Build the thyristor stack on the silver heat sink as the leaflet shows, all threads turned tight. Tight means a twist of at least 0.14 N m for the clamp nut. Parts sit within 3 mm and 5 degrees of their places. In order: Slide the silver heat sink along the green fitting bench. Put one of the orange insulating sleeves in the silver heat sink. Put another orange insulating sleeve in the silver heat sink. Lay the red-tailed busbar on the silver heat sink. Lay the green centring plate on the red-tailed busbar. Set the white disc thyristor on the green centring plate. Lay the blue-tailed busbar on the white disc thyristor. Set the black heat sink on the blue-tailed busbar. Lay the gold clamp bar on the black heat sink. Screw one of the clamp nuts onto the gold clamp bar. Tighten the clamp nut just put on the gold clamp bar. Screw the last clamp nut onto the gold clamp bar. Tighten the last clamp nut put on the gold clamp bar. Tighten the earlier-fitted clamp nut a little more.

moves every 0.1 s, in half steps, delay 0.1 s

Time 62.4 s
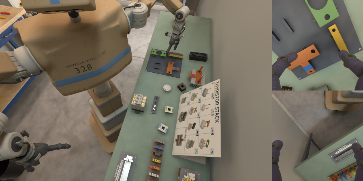C559 R413657266500600500583500556126t500426646i500574647e370555282 L567705463500600501563499578078t500548646i500454647e529603484

L433524575500450500500
L444520563500460500500
L453516552500466500500
L466512537500476500500e467496506
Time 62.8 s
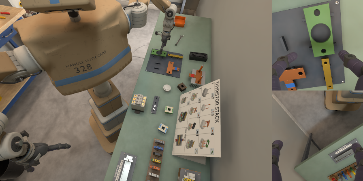C559 R413658266500600500583500556126t500426646i500574647e370555282 L556710477500600500537500593078t500548646i500454647e516605488

L475508526500482500500e489490502
L487502515e496490501
Le500494500
L499496501501500499500
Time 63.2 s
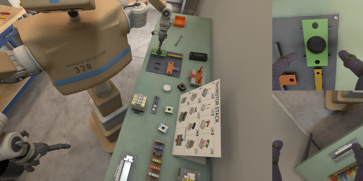C559 R413658266500600500583500556126t500426646i500574647e370555282 L552711480500600500529500596078t500548646i500454647e514603488

hold
hold
L497498500
L497500500
L497506500
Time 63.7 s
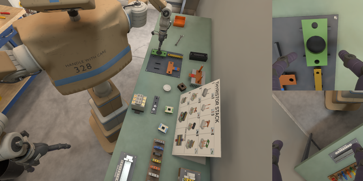C559 R413658266500600500583500556126t500426646i500574647e371555281 L552711480500600501529499596078t500548646i500454647e514603488

L497516500499500501500
L496524498
L497532497
L497538497500498500500
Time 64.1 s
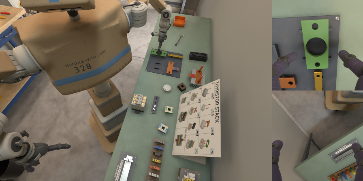C559 R413658266500600500583500556126t500426646i500574647e371555281 L552715480500600500529500596078t500548646i500454647e515607487

L497536497
L499530499
L497520500
L497510500
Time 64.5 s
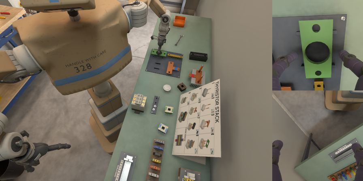C559 R413658266500600500583500556126t500426646i500574647e371555281 L552723480499600500528500596078t500548646i500454647e517612487

L497504500
L499500501
hold
hold
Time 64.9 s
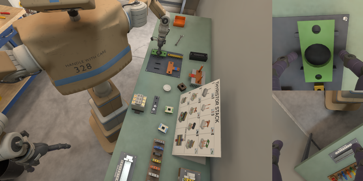C559 R413658266500600500583500556126t500426646i500574647e371555281 L552724480500600500528500596078t500548646i500454647e517612486

Lt500495500i500505500
hold
hold
Lt500496500i500505500
Lt500496500i500505500
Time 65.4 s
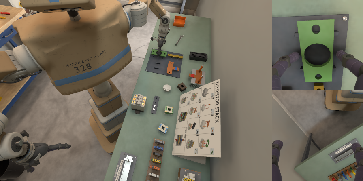C559 R413658266500600500583500556126t500426646i500574647e371555281 L552724480500600500528500596069t500543646i500458647e517612486

Lt500496500i500505500
Lt500495500i500505500
Lt500495500i500505500
Lt500495500i500505500
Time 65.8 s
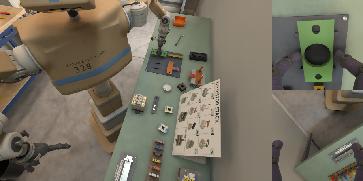C559 R413658266500600500583500556126t500426646i500574647e371555281 L552724480500600500528500596058t500538646i500463647e517612486

Lt500499500i500503500
Lt500496499i500508498
Lt500494499i500511498
Lt500493499
Lt500492499
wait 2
L497492500
L497488500
L499480499
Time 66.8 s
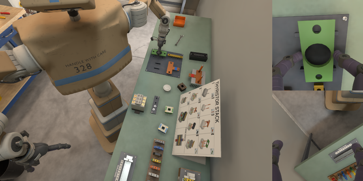C559 R413658266500600500583500556126t500426646i500574647e371555281 L552723480500600500528500596054t500536646i500465647e516612487

L500474497499502499500
L507466490499508499500
L516460482500514500500
L528456469500524500500e527478497
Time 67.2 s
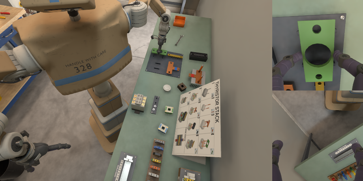C559 R413658266500600500583500556126t500426646i500574647e371555281 L553718478500600500531500595054t500536646i500465647e517607487

L540454458500532500500e533478494
L552456444500542500500
L563456433500550500500
L569460428500556500500
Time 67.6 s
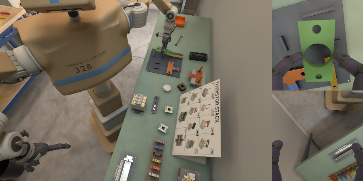C559 R413658266500600500583500556126t500426646i500574647e370555282 L562709469500600500554500584054t500536646i500465647e527602484

L572460422500560500500e578488466
L572460422500560500500e574498462
L574460424500558500500
L575460422499560499500
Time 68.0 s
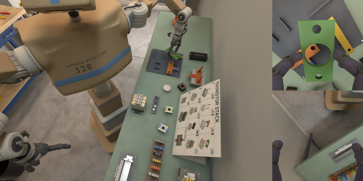C559 R413658266500600500583500556126t500426646i500574647e370555282 L578701453500600500584500554054t500536646i500465647e543601476

L572462422499560499500
L572462422500560500500
L572464422500558500500
L568468426500554500500
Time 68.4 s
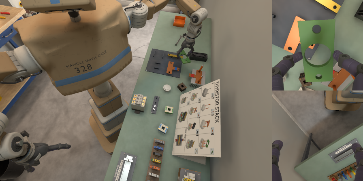C559 R413658266500600500583500556126t500426646i500574647e370555282 L592695438500600500598500518054t500536646i500465647e554600467

L560476436501550499500
L550482445500542497500
L540486455499534499500
L527490470499524499500
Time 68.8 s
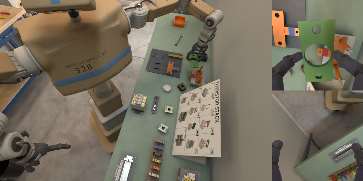C559 R413658266500600500583500556126t500426646i500574647e370555282 L606690423500600500598500480054t500536646i500465647e566603451

L516496482501516499500
hold
L499496499
L497496500499500499500
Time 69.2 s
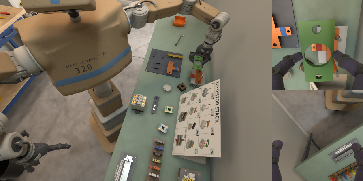C559 R413658266500600500583500556126t500426646i500574647e370555282 L610690420500600500595500470054t500536646i500465647e568603448

hold
hold
L500496497
L506498492
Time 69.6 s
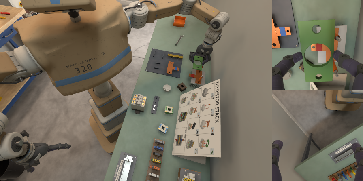C559 R413658266500600500583500556126t500426646i500574647e370555282 L610690419500600499595500470054t500536646i500465647e568603448

L513500482
L519500474
L525500468
L528502466501498499500
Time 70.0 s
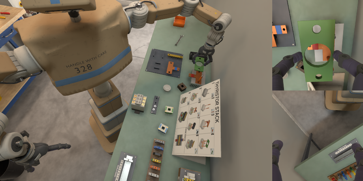C559 R413658266500600500583500556126t500426646i500574647e370555282 L614690415500600500595500470054t500536646i500465647e571605440

L524504470
L516506477
L508506488
L503508494
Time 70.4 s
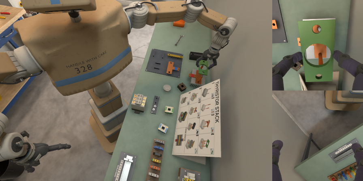C559 R413658266500600500583500556126t500426646i500574647e370555282 L619692409500600500596500471054t500536646i500465647e574606432

L500510500
L499512501
L496512501
L494514500
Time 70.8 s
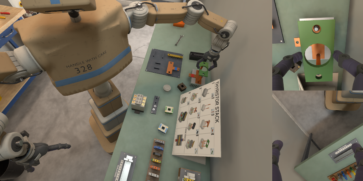C559 R413658266500600500583500556126t500426646i500574647e370555282 L620695409500600500596500471054t500536646i500465647e574607430

L494518500
L497522500
L497528503
L497530500
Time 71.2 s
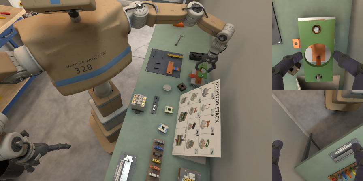C559 R413658266500600500583500556126t500426646i500574647e370555282 L619699409500600500596500471054t500536646i500465647e574609429

L496534501
L496538501
L496538501
L497534500
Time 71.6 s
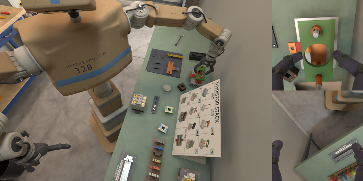C559 R413658266500600500583500556126t500426646i500574647e370555282 L619709409500600500596500471054t500536646i500465647e574615425

L497528500
L496520501
L496512501
L497504503
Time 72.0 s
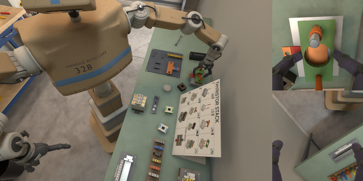C559 R413658266500600500583500556126t500426646i500574647e370555282 L619715409500600500596500471054t500536646i500465647e573618422

L497500500
L497498500
hold
hold
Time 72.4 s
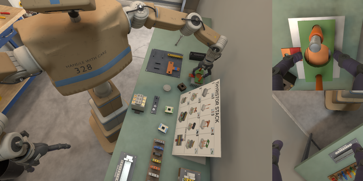C559 R413658266500600500583500556126t500426646i500574647e370555282 L619715409500600500596500471054t500536646i500465646e573619422

L497498500500500500500t500496499i500505499
Lt500501500i500501500
Lt500502500i500498500
Lt500504500i500496500
Lt500507500i500491500
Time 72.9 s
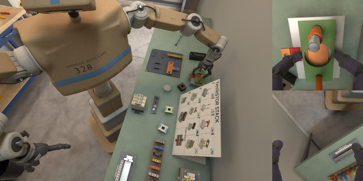C559 R413658266500600500583500556126t500426646i500574647e370555282 L619715409500600500596500471058t500539646i500464646e573619421

Li500490500
Li500490501
Lt500501500i500492501
L496494501
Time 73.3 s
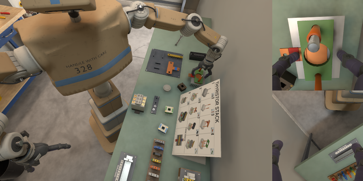C559 R413658266500600500583500556126t500426646i500574647e370555282 L619715409500600500596500471072t500545646i500456646e573619421

L496488501
L497476500i500500499
L497462500i500503500
L496446501t500502500i500502500
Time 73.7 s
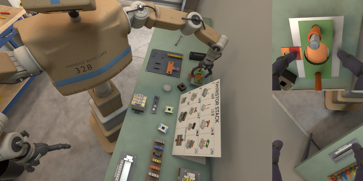C559 R413658266500600500583500556126t500426646i500574647e370555282 L619713409500600500596500471076t500545646i500453647e574616424

L496432501
L492426500
L483422497e500456530
L471432492
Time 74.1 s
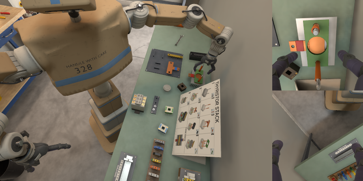C559 R413658266500600500583500556126t500426646i500574647e370555282 L619699409500600500596500471076t500547646i500454647e574608431

L457446488
L440464482
L424482477
L413502474
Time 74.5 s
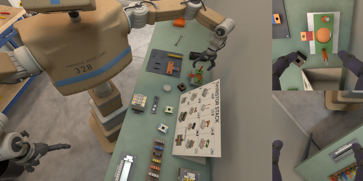C559 R413658266500600500583500556126t500426646i500574647e370555282 L611690407501600500596499471076t500547646i500454647e572604438

L403518472
L399532471
L399540468
L401546469
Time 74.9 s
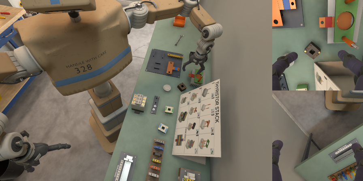C559 R413658266500600500583500556126t500426646i500574647e370555282 L593693401501600501596499471076t500547646i500454647e570604444

L401550469
L406552472499502501500
L415546476
L426540479
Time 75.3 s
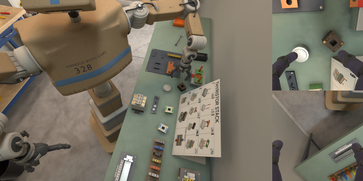C559 R413658266500600500583500556126t500426646i500574647e370555282 L571705394501600500596499470076t500547646i500454647e571610439

L440530482
L452524487e507514472
L468514492
L482506495
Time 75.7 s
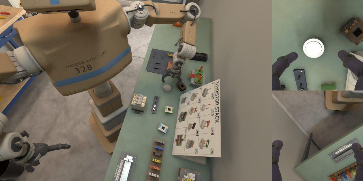C559 R413658266500600500583500556126t500426646i500574647e370555282 L560712390500600500596500471076t500547646i500454647e572613433

hold
hold
hold
hold
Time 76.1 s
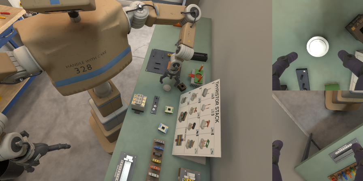C559 R413658266500600500583500556126t500426646i500574647e370555282 L558713390500600500596500470076t500547646i500454647e572614433

hold
L501498501
hold
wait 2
L497504500
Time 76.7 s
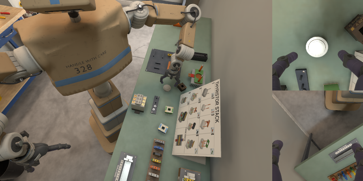C559 R413658266500600500583500556126t500426646i500574647e370555282 L559713390500600500596500470076t500547646i500454647e572614433

L497510500
L497520500
L497528500
L497534500
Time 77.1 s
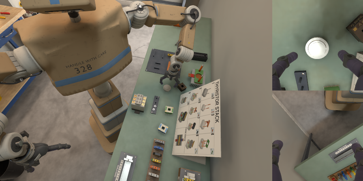C559 R413658266500600500583500556126t500426646i500574647e370555282 L559717389500600500595500470076t500547646i500454647e572616431

L497536500
L497532500
L497524503
L499514501
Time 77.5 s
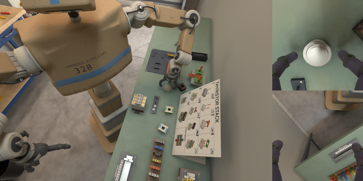C559 R413658266500600500583500556126t500426646i500574647e370555282 L558724389500600500596500470076t500547646i500454647e572619429

L499506501
L497502500
hold
hold
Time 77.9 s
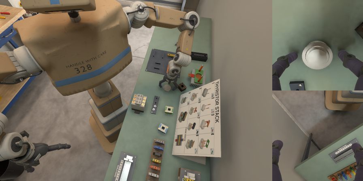C559 R413658266500600500583500556126t500426646i500574647e370555282 L558725389500600500596500470076t500547646i500454647e572620429

Lt500496500i500505500
hold
Lt500496500i500505500
Lt500495500i500505500
Li500505500
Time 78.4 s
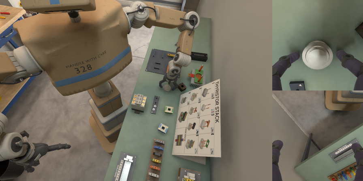C559 R413658266500600500583500556126t500426646i500574647e370555282 L558725389500600500596500470067t500543646i500459647e572620429

Lt500495500i500505500
Lt500495500i500505500
Lt500495500i500505500
Lt500495500i500505500
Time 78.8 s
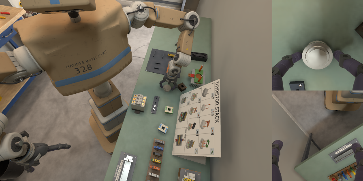C559 R413658266500600500583500556126t500426646i500574647e370555282 L558725389500600500596500470055t500536646i500464647e572620429

Lt500495500i500505500
Lt500498500i500501500
Lt500497499i500505499
Lt500494499i500511498
Lt500491498i500515497
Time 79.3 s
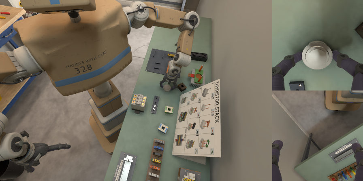C559 R413658266500600500583500556126t500426646i500574647e370555282 L558725389500600500596500470049t500533646i500468647e572620429

L499496501i500513497
Lt500489498i500514497
hold
Lt500490498
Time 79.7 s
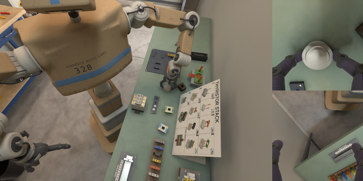C559 R413658266500600500583500556126t500426646i500574647e370555282 L558725389500600500596500470046t500532646i500469647e572620429

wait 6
L496492501
L499488501
L501480501
L506474503
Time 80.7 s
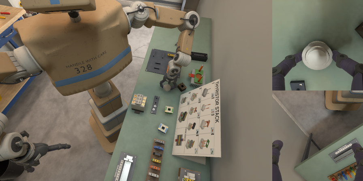C559 R413658266500600500583500556126t500426646i500574647e370555282 L558724389500600500596500470046t500532646i500469647e572619430

L511464506
L522452509
L536444513
L552440518
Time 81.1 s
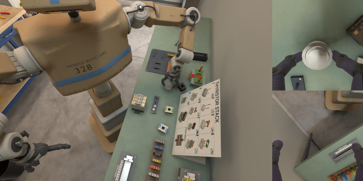C559 R413658266500600500583500556126t500426646i500574647e370555282 L562717390500600500596500470046t500532646i500469647e572614434

L564440522
L575440526
L582440527
L584442529
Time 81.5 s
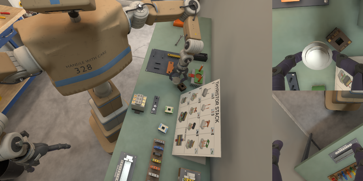C559 R413658266500600500583500556126t500426646i500574647e370555282 L577705395500600500595500470046t500532646i500469647e570607442

L587444529
L587446529500500500500
L588452527
L588458527
